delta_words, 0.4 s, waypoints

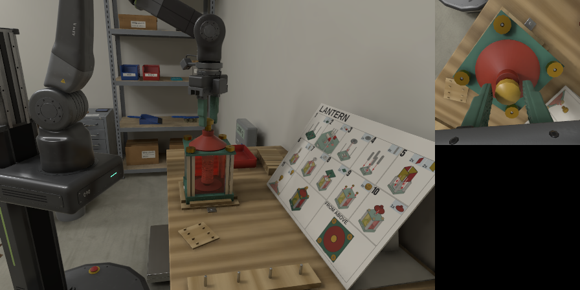R -20 181 734, 0 100 0, 58 0 81, 37. Base. Camera 406, 1 32 95, 100 -3 0

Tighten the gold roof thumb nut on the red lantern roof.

R right 0 ccw 17 close 37 B500500500
